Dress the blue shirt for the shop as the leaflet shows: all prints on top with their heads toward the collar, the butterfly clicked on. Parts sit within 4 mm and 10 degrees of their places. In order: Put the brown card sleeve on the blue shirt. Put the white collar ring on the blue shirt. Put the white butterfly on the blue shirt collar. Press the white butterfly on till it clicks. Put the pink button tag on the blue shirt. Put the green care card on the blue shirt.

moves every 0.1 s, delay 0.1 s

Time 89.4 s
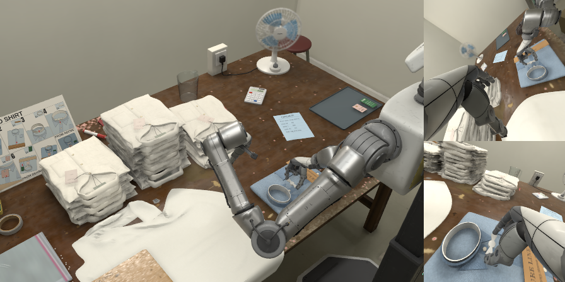C541 R590824557472594482448501585034t512512634i516577635m507547576r490544568e701799561 L528757523481597514451503413104t509510633i525388635m506387635r489387631e547760436

Rt499504499
Rt499503499
Rt499503500
R501500499t499503500
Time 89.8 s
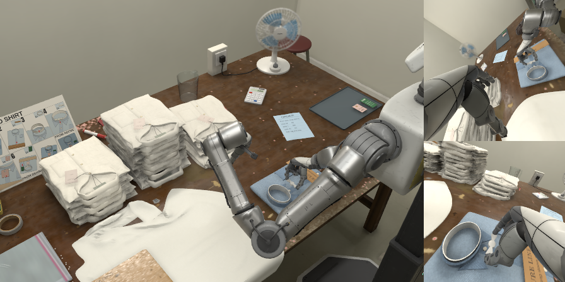C541 R590824557472594482448501585034t512512634i516577635m507547576r490544568e701799561 L528757523481597514451503413104t509510633i525388635m506387635r489387631e547760436

R498507497500501501500t499503500
R496514494t499503500
R496515494t499503500
R498512497t499503500
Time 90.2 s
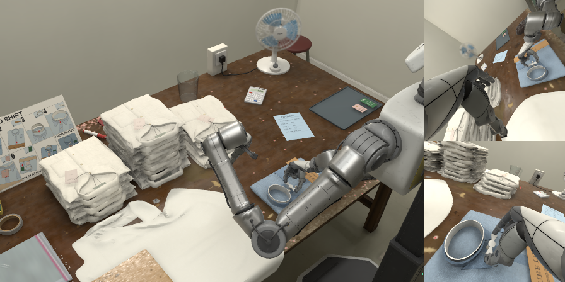C541 R588828555472594482449500586034t512512634i516577635m507547576r490544568e701800560 L528757523481597514451503413104t509510633i525388635m506387635r489387631e547760436

R500507499t499503500
Rt499503500
Rt499503500
Rt499503500
Rt499503500
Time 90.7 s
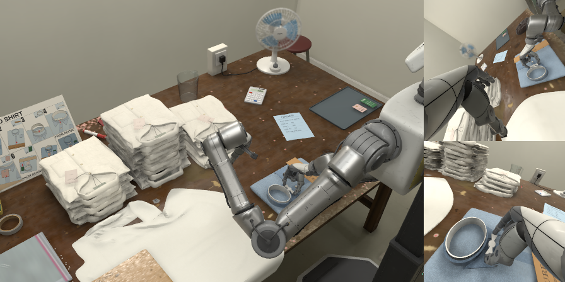C541 R588831554471594482449500586034t512512634i516577635m507547576r490544568e701800559 L528757523481597514451503413104t509510633i525388635m506387635r489387631e547760436

Rt499503500
R502499500499500500500t499503500
R501500500499499500500t499503499
R501501500500498500500t499503499
R501503500t499503500
R501504499t499503500i500498500
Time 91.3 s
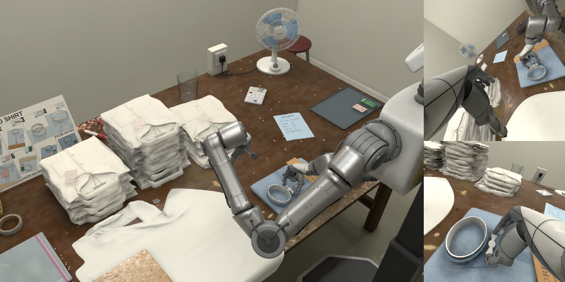C541 R588831554472594481447501585034t512512634i516577635m507547576r490544568e701800559 L528757523481597514451503413104t509510633i525388635m506387635r489387631e547760436

Rt500501500i500499500
Rt500499500i500500499
R501501500500500500500i500500499
Rt500498500i500501500
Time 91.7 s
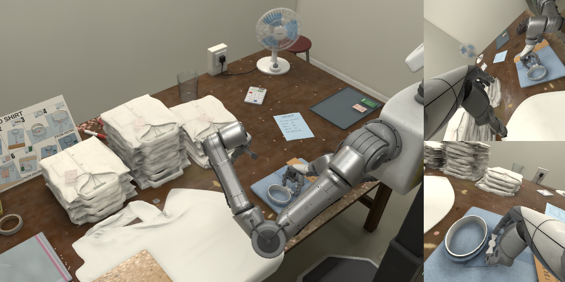C541 R588832554472594481447501585034t512512634i516578635m507547576r490544568e701800559 L528757523481597514451503413104t509510633i525388635m506387635r489387631e547760436

Rt500497500
Rt499495500i500503501
Rt498491500i500509500m500500501r500500501
Ri500514500m500500502r500500502
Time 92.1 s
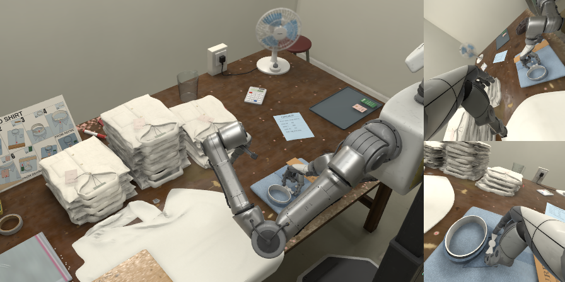C541 R588832554472594481447501585036t512511634i516579635m507547576r490544568e701800559 L528757523481597514451503413104t509510633i525388635m506387635r489387631e547760436

Rt499493499i500514499m500500503r500500503
R502499499500500500500t499494499i500511499
R503492498499500500500i500502500e497500503
R503484496498500499500t500499500i500497501m500500501r500500501
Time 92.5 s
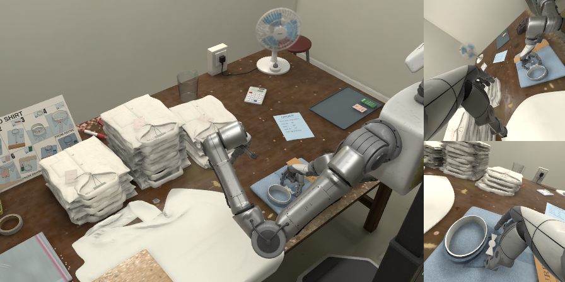C541 R588832554473594481447502585052t511503633i516595635m507547579r489544570e701800559 L528757523481597514451503413104t509510633i525388635m506387635r489387631e547760436

R506485493496500497500t500504501
R509490489493500496500t501506500i500497500
R511494487492500495500t501506500
R510494487492500495500
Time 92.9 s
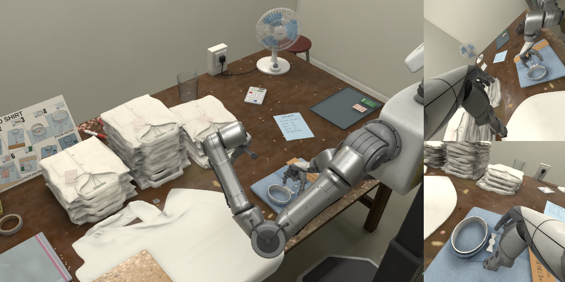C541 R590827551476594475447509584049t511504634i516592636m507547580r489544571e701800558 L528757523481597514451503413104t509510633i525388635m506387635r489387631e547760436

R509494488494499496500t500503500
R507495491495499497500
R505498495497500498500t500502500
hold
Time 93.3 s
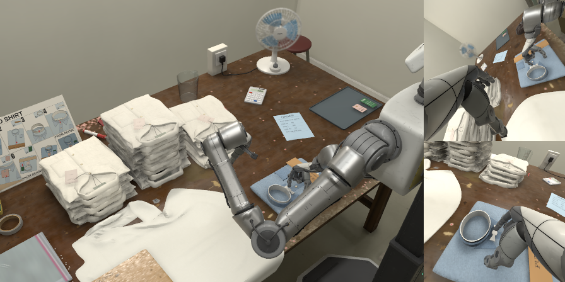C541 R594825546481592466448520583044t512509634i516591635m507547580r489544571e701800555 L528757523481597514451503413104t509510633i525388635m506387635r489387631e547760436

hold
R501499500
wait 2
R501506500e500499504
R501511500
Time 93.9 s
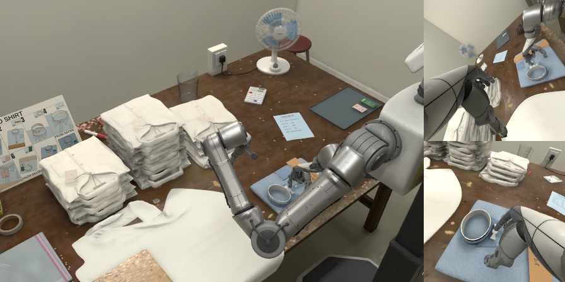C541 R594825545482592465448521583043t512510634i516591635m507547580r489544571e701800554 L528757523481597514451503413104t509510633i525388635m506387635r489387631e547760436

R501511500
R501508499
R501507499
R501509499
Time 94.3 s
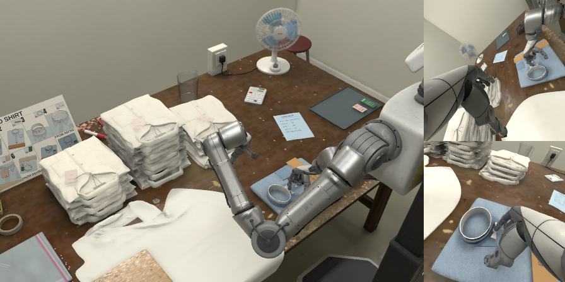C541 R594829546482592466448521583043t512510634i516591635m507547580r489544571e701800555 L528757523481597514451503413104t509510633i525388635m506387635r489387631e547760436

R502511499i500502501
R502512498i500503501
R502512498i500504501
Ri499506501
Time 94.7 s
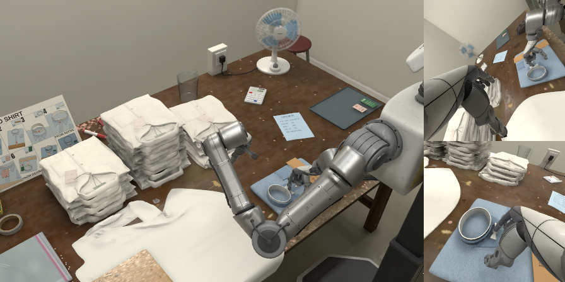C541 R594829546480592467448518583042t512510634i517588635m507547580r489544571e702800555 L528757523481597514451503413104t509510633i525388635m506387635r489387631e547760436

hold
Ri499508501
hold
Ri499509500
R502510497i499510500
R502503497i499511500
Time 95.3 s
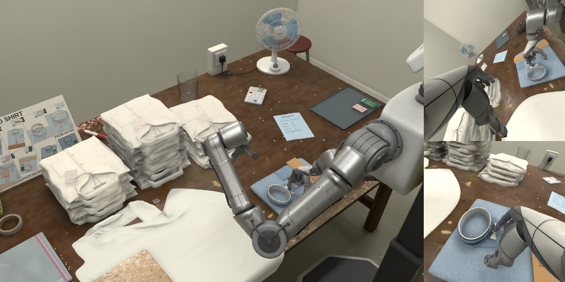C541 R594829546479592468448517584042t512510634i517588635m507547580r489544571e702800555 L528757523481597514451503413104t509510633i525388635m506387635r489387631e547760436

R501493498
R501484499i499509500
R501476500i500501500e490498502
R502477500i500495500e490498503
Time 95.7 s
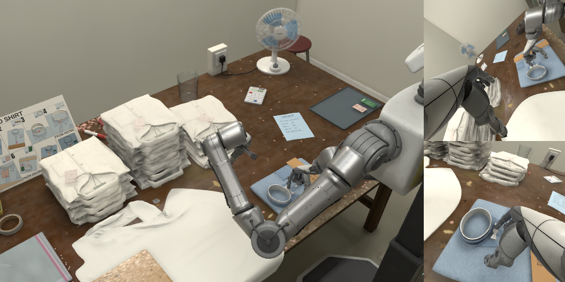C541 R594826545482592466448520583047t512510634i516598635m507547580r489544571e701800554 L527758523481597514451503413104t509510633i525388635m506387635r489387631e547760436

R501482499i500494500
R501490499i500496500
hold
hold
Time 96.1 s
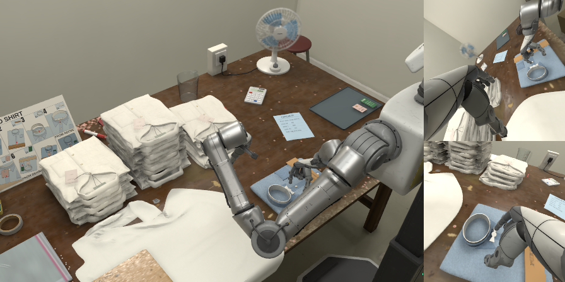C541 R594819545482592465448521583044t512510634i516593635m507547580r489544571e698800555 L528757523481597514451503413104t509510633i525388635m506387635r489387631e547760436

Ri500499500
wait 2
R508493508500503500500t500502500i500497500
R515486518501506500500r500500499
R523482528501508501500t500502500m500500498r500500498
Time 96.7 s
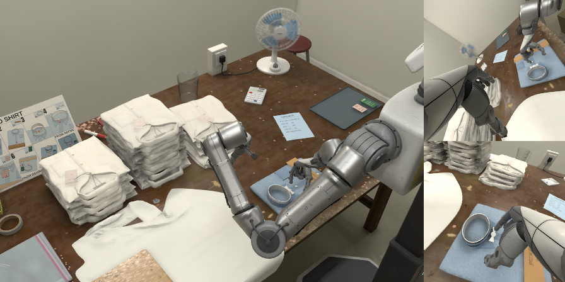C541 R595818547482592465449521584043t512510634i516591636m507547580r489544571e699800555 L528757523481597514451503413104t509510633i525388635m506387635r489387631e547760436

R528481534501510501500m499500500r499500500e517501508
R533483541502512501500t500502500i501497500r500500501e520500511
R537485545502513500500m500500499r500500499e523500510
R538488547502514500500t500501500i500501500m500500501r500500501e525499510
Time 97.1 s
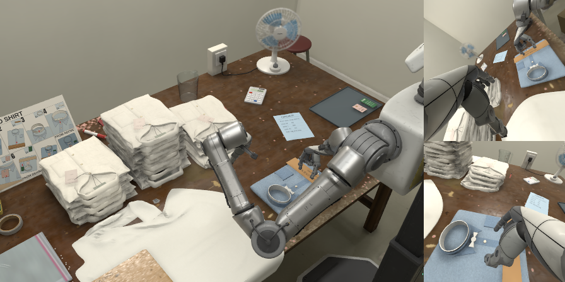C541 R606810561475592470462519590039t512512634i516588636m506547580r489544571e707800558 L528757523481597514451503413104t509510633i525388635m506387635r489387631e547760436

R538489548502514500500i500502500r500500501e525498510
R539492549503514500500e526497510
R539493549503514500500e526497510
R539495548502514500500e525496509
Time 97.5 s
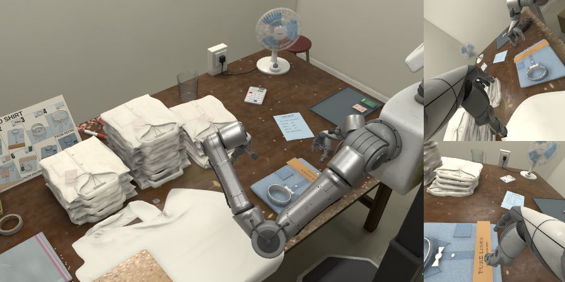C541 R621806582469593478480517597038t513513634i517589636m506547580r489544572e718800562 L528757523481597514451503413104t509510633i525388635m506387635r489387631e547760436

R539496548502514500500e525495509
R539497549503514499500e524494509
R539498549503514499500e523493509
R538499549503514500500e522493509
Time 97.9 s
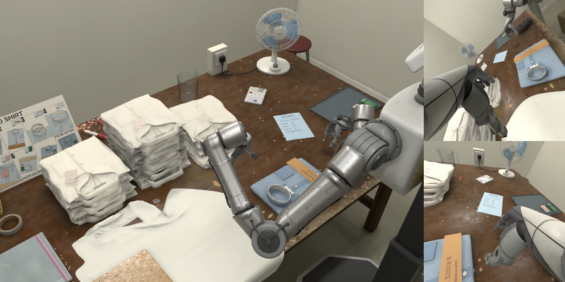C541 R638804603466593487500514599038t513513634i517589636m506547581r489544572e729797565 L528757523481597514451503413104t509510633i525388635m506387635r489387631e547760436

R539500549503514500500e520493508
R539501549503514499500e518493508
R539501548503514499500e516493509
R539503549503514499500e514493509
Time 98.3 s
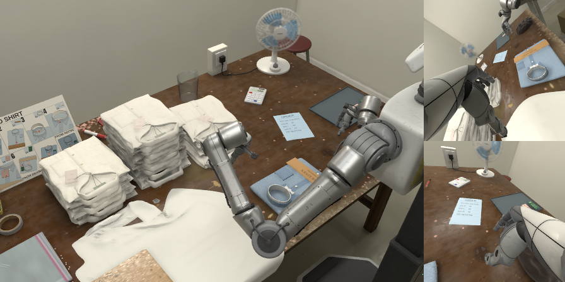C541 R653804624464593496520511597038t513513634i517589636m506547581r489544572e739794569 L528757523481597514451503413104t509510633i525388635m506387635r489387631e547760436

R538504549502514499500e512493509
R539505549502514499500e510493510
R539505548503514499500e508494511
R538507548503514499500e506494512
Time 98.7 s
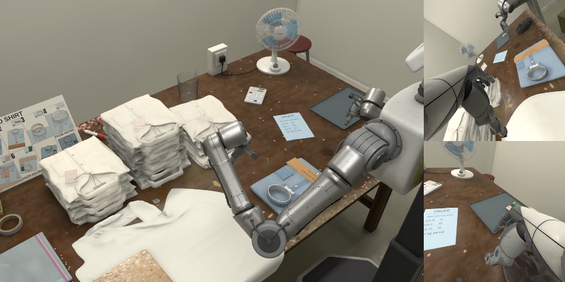C541 R669806645465594505539509592038t513513634i517589636m506547581r489544572e744791573 L528757523481597514451503413104t509510633i525388635m506387635r489387631e547760436

R538508549503515499500e503494514
R538510548503515498500e501494515
R537511548502514498500e499494516
R536512547502514499500e496494517
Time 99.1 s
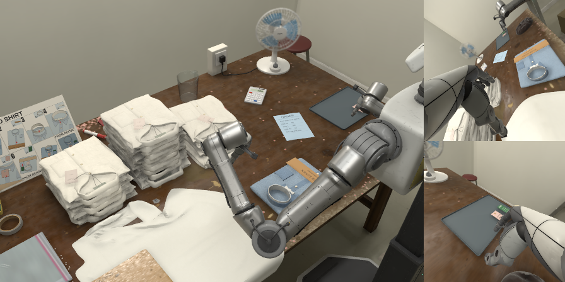C541 R683809663468594514555506583038t513513634i517589636m506547581r489544572e746789578 L528757523481597514451503413104t509510633i525388635m506387635r489387631e547760436

R535513545502513499500e495495517
R532514541503512498500e493495517
R529515537502512498500e492495516
R525516531502510499500
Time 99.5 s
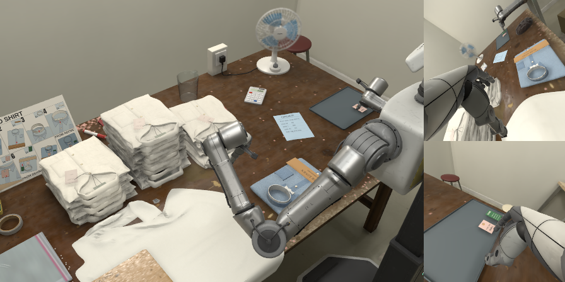C541 R700815685474594522571503570039t513513634i517589636m506547581r489544572e745786585 L528757524481597514451503413104t509510633i525388635m506387635r489387631e547760435

R522515526502509499500
R517515521502508499500
R513514516501506499500
R510512512501504499500
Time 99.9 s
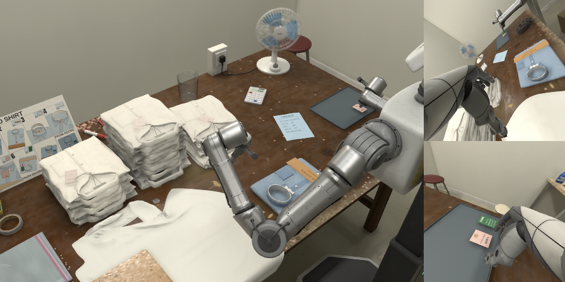C541 R709822697478594527580501560039t513513634i517589636m506547581r489544572e741785591 L528757524481597514451503413104t509510633i525388635m506387635r489387631e548760435

R507508508501503499500
R504503504
hold
hold
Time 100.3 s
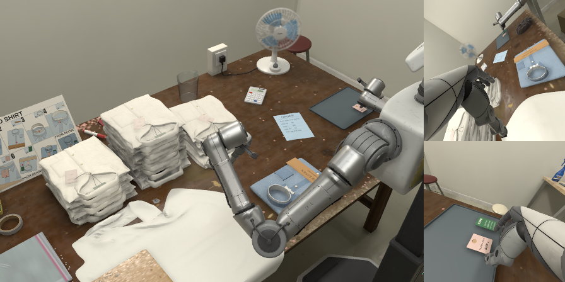C541 R712826701481594528582500557039t513513634i517589636m506547581r489544572e739784593 L528757524481597514451503413104t509510633i525388635m506387635r489387631e548760435

hold
hold
R499509504
R497518508
R497520508
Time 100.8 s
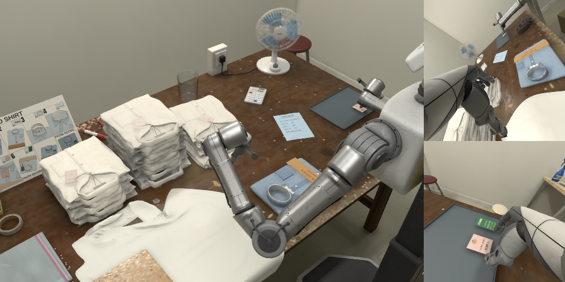C541 R712827702481594528582500557039t513513634i517589636m506547581r489544572e738784593 L528757523481597514451503413104t509510633i525388635m506387635r489387631e548760435

R498518506e494499506
R500516503
R501513501
R500507500
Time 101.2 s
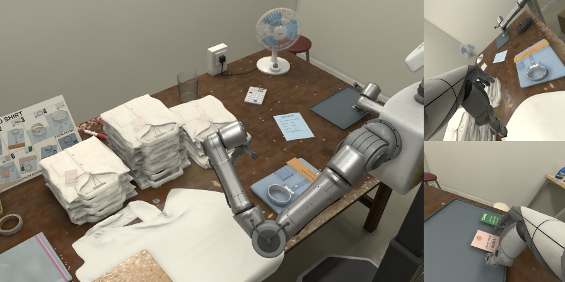C541 R711836705481594528582500557039t513513634i517589636m506547581r489544572e735784595 L528757524481597514451503413104t509510633i525388635m506387635r489387631e547760435

hold
hold
Ri500498500
R501499499t501503500i500495500
hold
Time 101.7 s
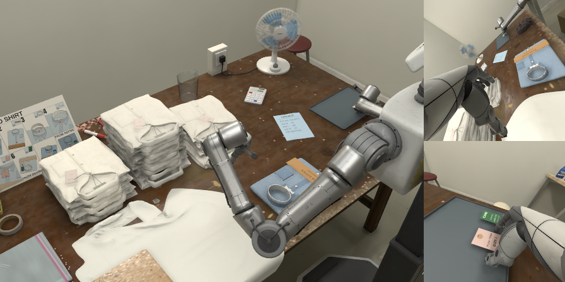C541 R710838705481594528582500557038t513513634i517588636m506547581r489544572e735785595 L528757524481597514451503413104t509510633i525388635m506387635r489387631e547760435

Ri499495500
Rt500502500i499495500
Ri500495500
Rt500503501i500494500
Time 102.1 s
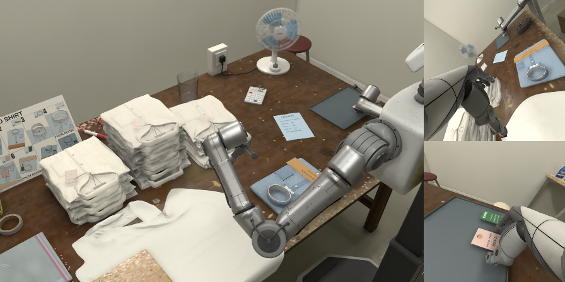C541 R710838705481594528582500557032t513516634i516582636m506547580r489544572e735785595 L528757524481597514451503413104t509510633i525388635m506387635r489387631e547760435

Ri500494500
Rt501504500i500494500
Rt500501499i500498499m500500499r500500499
hold
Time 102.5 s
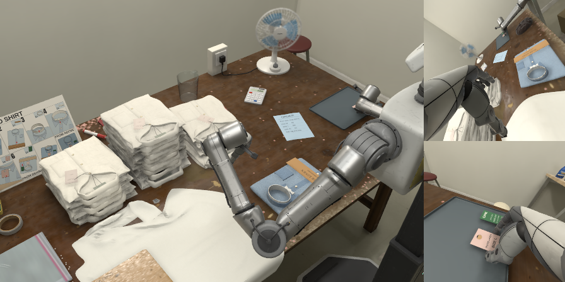C541 R710838705481594528582500557028t513518635i516577636m506547580r489544572e735785595 L528757524481597514451503413104t509510633i525388635m506387635r489387631e547760435

R501494500m500500498r500500498
R501488499i500499500
R501483499
R500481500
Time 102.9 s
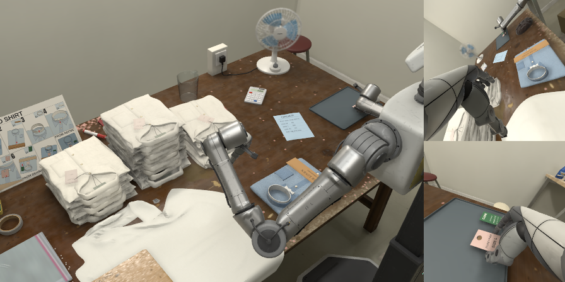C541 R710835705481594528582500557029t513517634i516578635m507547578r489544570e735784595 L528757524481597514451503413104t509510633i525388635m506387635r489387631e547760435

R500482500
R500486499
R501492499
hold
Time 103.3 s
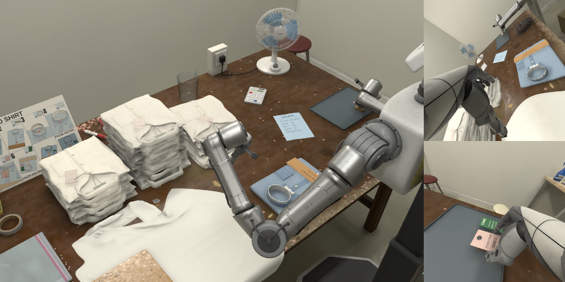C541 R710828705481594528582500557029t513518634i516578635m507547578r489544570e736784595 L528757524481597514451503413104t509510633i525388635m506387635r489387631e547760435

hold
hold
R487499498500496500500
R473499495499493500500
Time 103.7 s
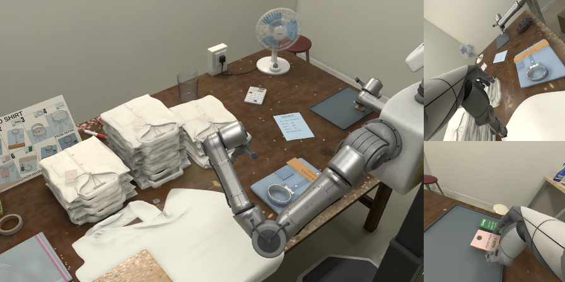C541 R710828705481594528582500557029t513518634i516578635m507547578r489544570e737784596 L528757524481597514451503413104t509510633i525388635m506387635r489387631e547760435

R461499488499490500500e492502500
R454498481499488500500e493504497
R450498473499486500500e492507492
R448498467499484500500e491508489
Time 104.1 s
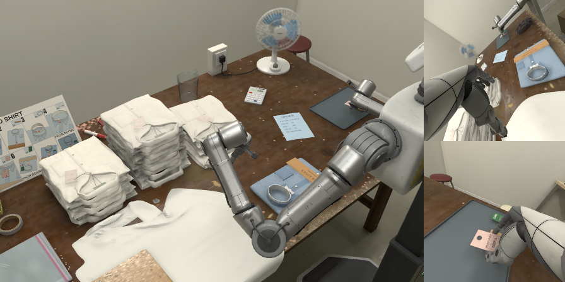C541 R695828700478594524574500567029t513518634i516578635m507547578r489544569e734785595 L528757524481597514451503413104t509510633i525388635m506387635r489387631e547760435

R449498463499484499500e493508488
R451498460499484499500e494508488
R454499457499484500500e494509487
R455499455498484500500e494508487
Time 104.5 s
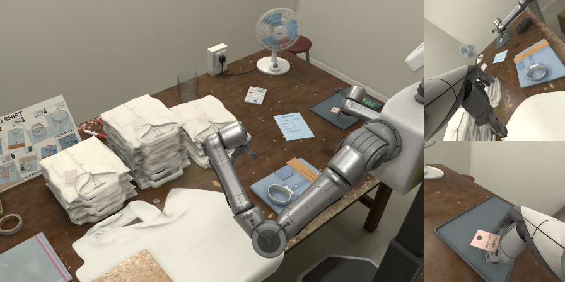C541 R675827687475595518559500581029t513518634i516578635m507547578r489544569e731789589 L528757523481597514451503413104t509510633i525388635m506387635r489387631e548760435

R456499454498484499500e493507488
R458498453499484499500e493506488
R459498452499484499500e493506488
R460499451499484499500e492506489
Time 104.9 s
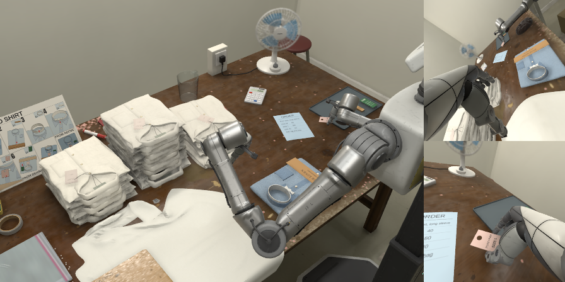C541 R655826668473596511538500592029t513518634i516578635m507547578r489544569e728792584 L528757523481597514451503413104t509510633i525388635m506387635r489387631e547760435

R461499450499484499500e491506489
R463499449499484499500e490506489
R464498448499484499500e489505490
R465498447499484499500e488505490
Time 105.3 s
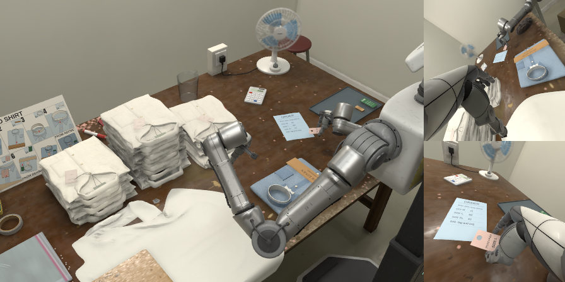C541 R636826643474596503513500599029t513518634i516578635m507547578r489544569e724795578 L528757523481597514451503413104t509510633i525388635m506387635r489387631e547760435

R466498446499484499500e488505490
R468499445499484499500e487505490
R469498444499484499500e486504490
R471499444499484499500e486504489
